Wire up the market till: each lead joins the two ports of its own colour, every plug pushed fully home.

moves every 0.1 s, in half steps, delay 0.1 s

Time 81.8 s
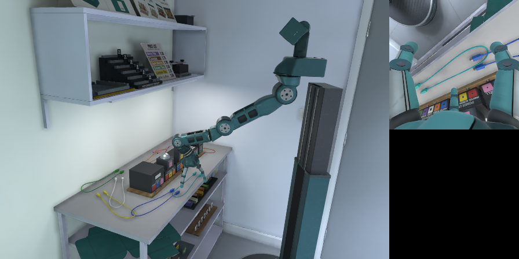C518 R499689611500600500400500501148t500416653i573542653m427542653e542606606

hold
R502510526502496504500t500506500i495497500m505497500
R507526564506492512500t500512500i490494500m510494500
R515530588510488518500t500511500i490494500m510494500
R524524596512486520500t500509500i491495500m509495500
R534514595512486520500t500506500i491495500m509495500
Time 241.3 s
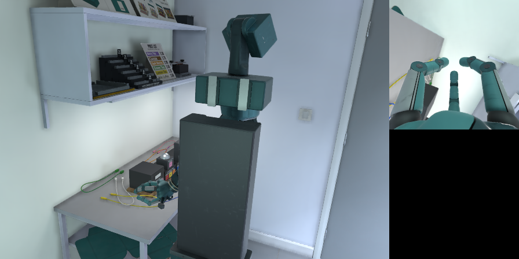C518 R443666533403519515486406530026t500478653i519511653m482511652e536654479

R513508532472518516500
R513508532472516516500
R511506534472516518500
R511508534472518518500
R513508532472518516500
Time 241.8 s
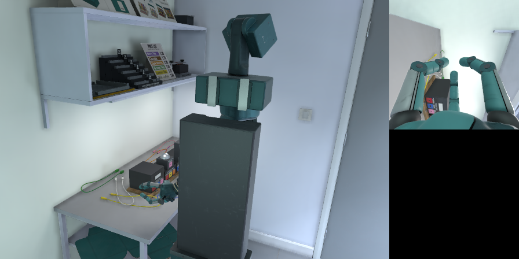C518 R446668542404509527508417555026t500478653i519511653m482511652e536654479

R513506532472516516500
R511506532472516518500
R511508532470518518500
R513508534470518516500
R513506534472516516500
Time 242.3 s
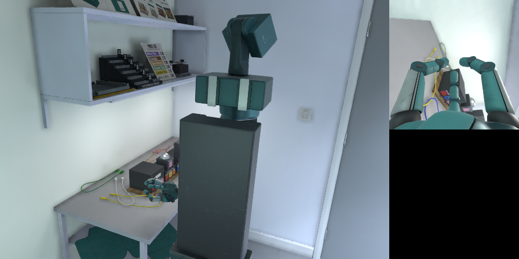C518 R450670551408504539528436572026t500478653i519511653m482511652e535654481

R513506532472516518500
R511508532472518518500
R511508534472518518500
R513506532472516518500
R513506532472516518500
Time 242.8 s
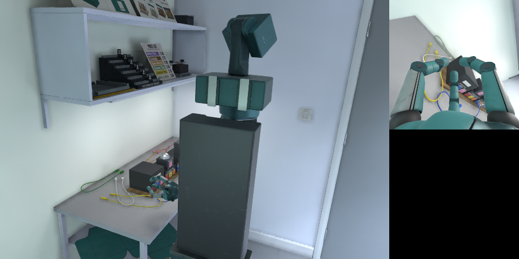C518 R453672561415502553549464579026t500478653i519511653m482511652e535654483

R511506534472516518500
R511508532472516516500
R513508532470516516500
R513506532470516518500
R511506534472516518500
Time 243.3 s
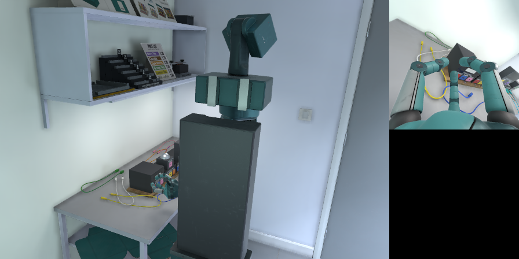C518 R457674570424506564564495577026t500478653i519511653m482511652e534654486

R511506534472516518500
R513506534472516518500
R513506532472518518500
R511506532470518518500
R511506534470516518500
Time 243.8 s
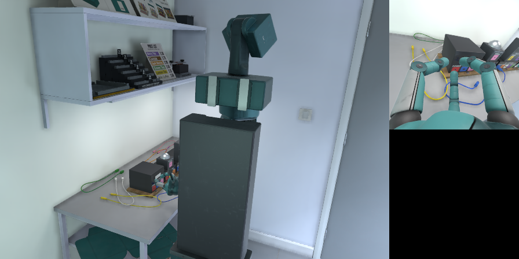C518 R461676580433513573573526563026t500478653i519511653m482511652e533653489

R513506534472516518500
R513508534472516518500
R513508534472516518500
R513506534472516518500
R511506534472516518500
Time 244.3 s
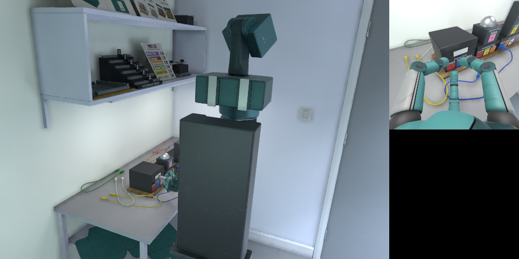C518 R465678590441524577574554540026t500478653i519511653m482511652e532652493

R511506534472516518500
R513506534472516518500
R513508534472516518500
R513506534472516520500
R513506534472516520500
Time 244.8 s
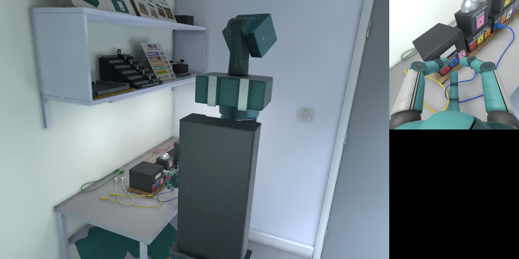C518 R468681599448536577567573511026t500478653i519511653m482511652e530651497

R513508534472516518500
R511506536472516518500
R511506532474516516500
R508504520484510510500
hold
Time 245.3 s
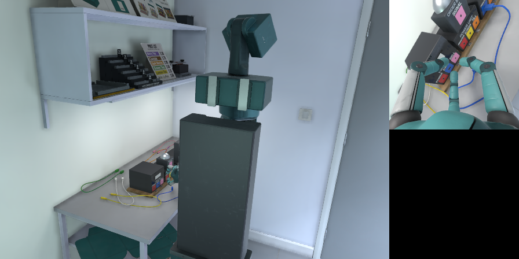C518 R472683609452548573552583479026t500478653i519511653m482511652e528649504

hold
hold
R500500500500500500500
R500500502498500502500
R506504516488506508500
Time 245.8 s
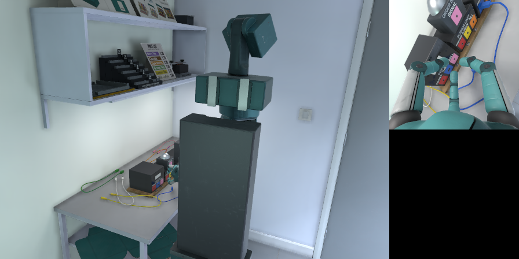C518 R472683609452549573551583478026t500478653i519511653m482511652e528649504

R512506530478514516500
R513506534472516518500
R511508534472516518500
R511508536472516520500
R513508532474516518500
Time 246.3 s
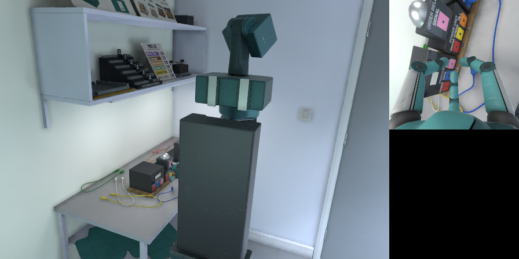C518 R475685616453556568537582457026t500478653i519511653m482511652e527647509

R510504518484510510500
R502502506
R500500500
hold
hold
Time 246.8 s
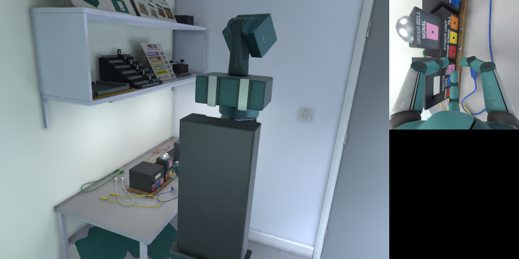C518 R476686621453561564526579444026t500478653i519511653m482511652e526645514

R500510500e500510500
R500526500e500528500
R500540500e500540500
R500542500e500542500
R500534502e500536500
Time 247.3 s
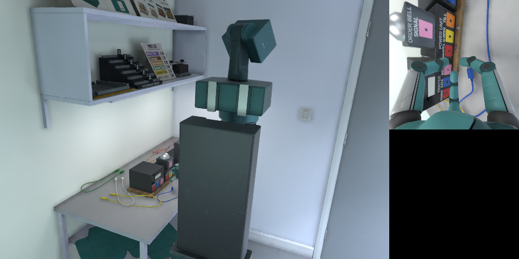C518 R476692621453561564526579444026t500478653i519511653m482511652e526650514

R500518502e500522500
Re500506500
R500498498
hold
hold
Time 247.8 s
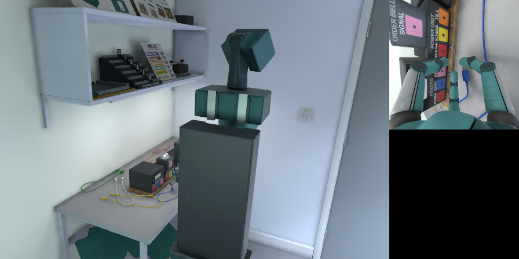C518 R476696621453561564526579444026t500478653i519511653m482511652e526655514

R490516480502504500500
R483530462504508500500
R485532464
R490526480
R496520492
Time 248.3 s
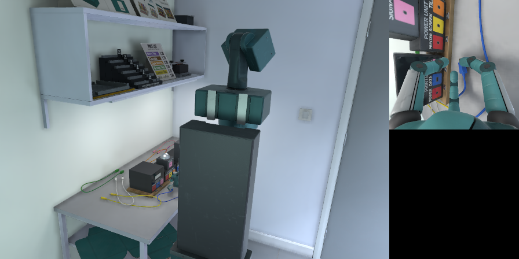C518 R474701615455560567524580445026t500478653i519511653m482511652e525657509

R500514498
hold
R500502500
hold
Rt500505500i495497500m503498501
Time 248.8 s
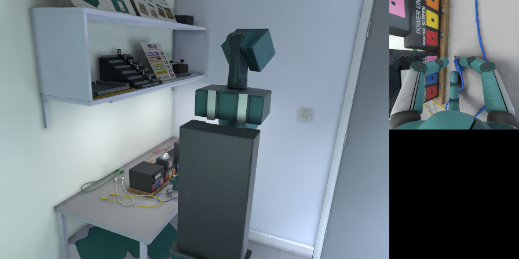C518 R473704614455560567524580445026t500478653i519511653m482511652e525657509

hold
R500502500t500505500i495497500m504498500
Rt500505500i495497500m505497500
Rt500502499i497498499m503498499
Rt500505498i493496496m507496497
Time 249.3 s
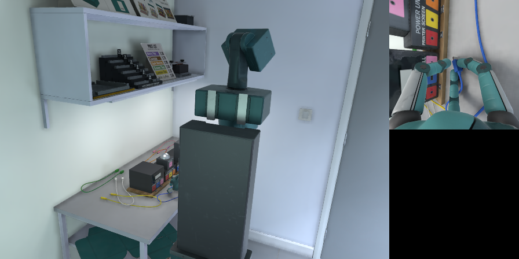C518 R473704614455560567524580445015t500485653i513508653m485508653e525657509

Rt500506497i491495495m509495495
Rt500505498m508495496
hold
hold
hold
hold
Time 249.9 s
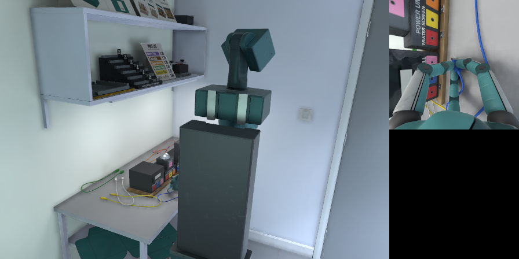C518 R473704614455560567524580445007t500491650i511507652m488507652e525657509

hold
hold
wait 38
R502500498
R502502498
hold
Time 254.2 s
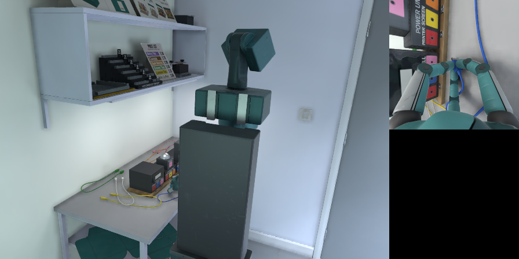C518 R473704614455560567524580445007t500491650i511507652m488507652e525657509

hold
hold
hold
R500496500
R500492500
R500484500
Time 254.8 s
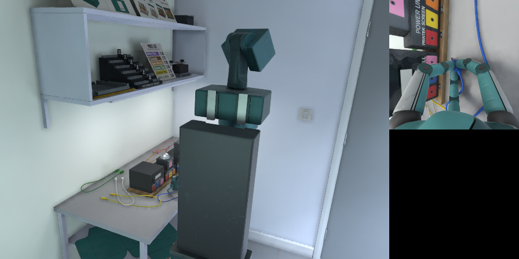C518 R474704614455560567524580445007t500491650i511507652m488507652e525657509

R500474500
R500464500
R500452498
R500458498
R500478500
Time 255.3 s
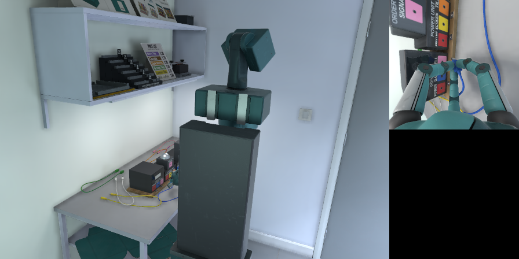C518 R473694613455560567524580445007t500491650i511507652m488507652e526659505

hold
hold
R494496494506496488500
R486490486512490476500
R480488480516488474500
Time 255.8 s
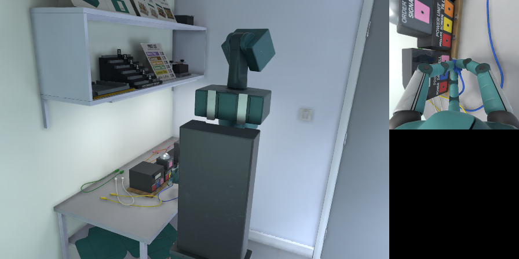C518 R473693613457560568530580448007t500491650i511507652m488507652e526659505

R480488480516488474500
R482490482514488474500
R484490482514490474500
R486490482516490472500
R486488482516488472500
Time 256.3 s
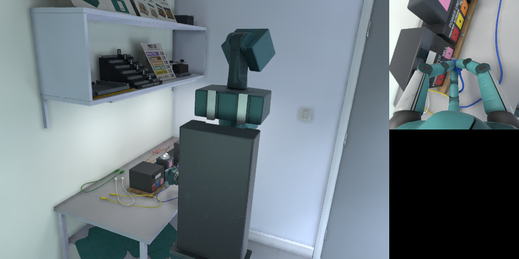C518 R468690607465560572555575464007t500491650i511507652m488507652e526660501

R488490480514488474500
R488490478514488474500
R490490478514490472500
R490488478514490472500
R488488478514488472500
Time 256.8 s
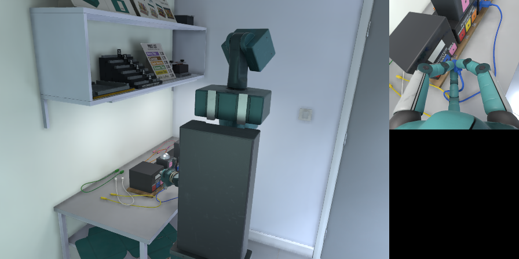C518 R465687602473557578576562481007t500491650i511507652m488507652e526661497

R488490482514490474500
R490492490508494484500
hold
hold
hold
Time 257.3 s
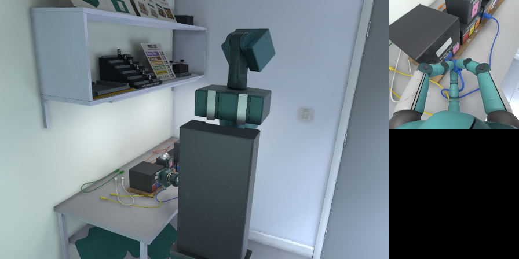C518 R463685599476554580586551491007t500491650i511507652m488507652e526662494

B504500500
B517500500
R502502502 B532500500
B544500500
B546500501
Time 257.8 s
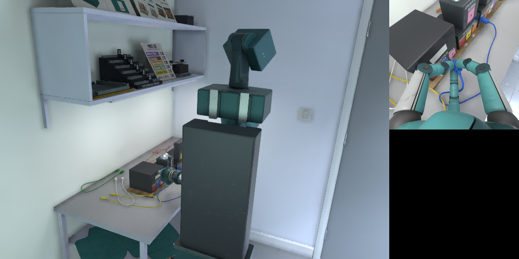C518 R466684606476554581586551491007t500491650i511507652m488507652e529662501

B541500501
B528500500
hold
hold
hold
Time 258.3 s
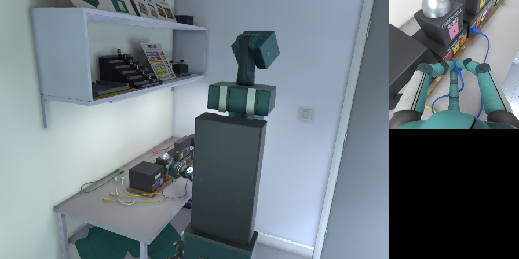C518 R473685622476555580585551491007t500491650i511507652m488507652e536662518

hold
hold
hold
hold
hold
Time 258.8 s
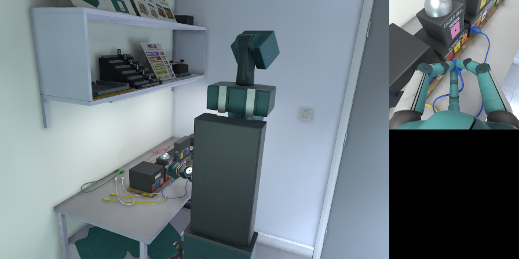C518 R473685622476555580585551491007t500491650i511507652m488507652e536662517

hold
hold
hold
R500506488508494490500
R500510474516488478500
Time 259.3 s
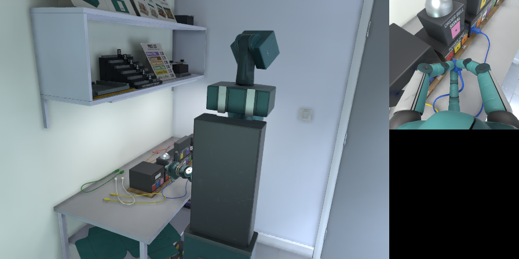C518 R472685620476553581587549493007t500491650i511507652m488507652e536662516

R496512470518486474500
R490512474518486476500
R488516476518486476500
R488516476518486476500
R490514476518486476500
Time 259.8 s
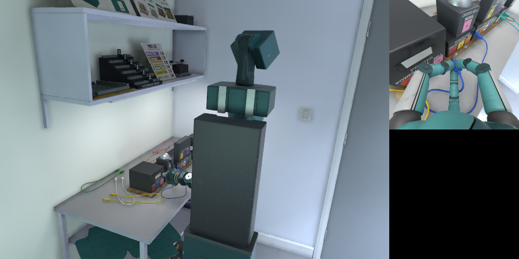C518 R471688614477545586595529511007t500491650i511507652m488507652e538663512

R492516476518486476500
R492516474518486476500
R490516476518486478500
R484520480518486478500
R476524482518486476500
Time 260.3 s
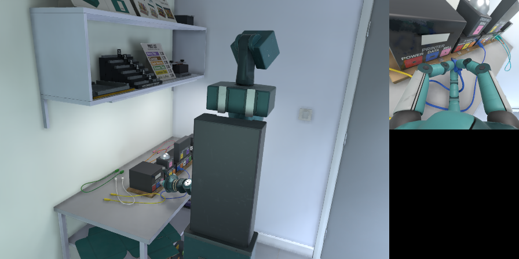C518 R468692607474534590596504526007t500491650i511507652m488507652e540663508

R468530485520486476500
R464534491518488478500
R476522496510492486500
hold
R500500500
